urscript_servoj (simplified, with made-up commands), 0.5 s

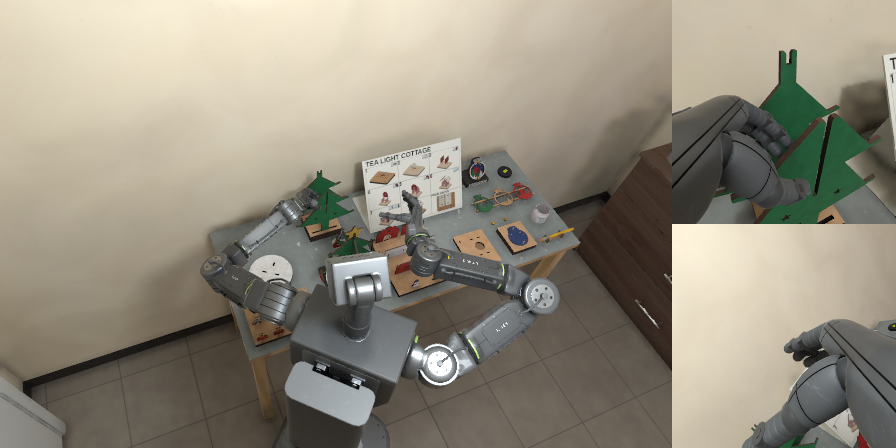R joints 104 40 -75 140 36 -72 161, 431 32 1355, 35 92 -20, 94 -34 5, 81, tips 13 -10 103, 18 89 104, 3 90 105, -11 90 102, -24 88 86. L joints 22 56 -23 104 33 -48 85, 600 327 1019, 46 -49 -74, -79 -61 -9, 32, tips 13 -17 105, 17 -62 105, 3 -62 105, -11 -62 102, -23 -64 92. Torso joints 798. Base. Camera -457 -93 2436, 56 18 -80, 38 -93 5
right: servoj([1.8189, 0.6945, -1.3050, 2.4383, 0.6271, -1.2626, 2.8075])
right: rq_move(0)
right: set_thumb([0.013, -0.010, 0.103])
right: set_index([0.018, 0.089, 0.104])
right: set_middle([0.003, 0.090, 0.105])
right: set_ring([-0.011, 0.090, 0.102])
right: set_little([-0.024, 0.088, 0.086])
left: servoj([0.3843, 0.9857, -0.4088, 1.8200, 0.5769, -0.8327, 1.4777])
left: rq_move(155)
left: set_thumb([0.013, -0.017, 0.105])
left: set_index([0.017, -0.062, 0.105])
left: set_middle([0.003, -0.062, 0.105])
left: set_ring([-0.011, -0.062, 0.102])
left: set_little([-0.023, -0.064, 0.092])
set_torso([0.798])
set_base([0.000, 0.000, 0.0000])

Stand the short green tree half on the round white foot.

right: servoj([1.8192, 0.6943, -1.3046, 2.4396, 0.6271, -1.2633, 2.8082])
left: servoj([0.3932, 0.9207, -0.4342, 1.7752, 0.5173, -0.8199, 1.4744])
left: set_thumb([0.013, -0.018, 0.105])
left: set_middle([0.003, -0.061, 0.106])
set_base([0.000, 0.000, -0.0002])
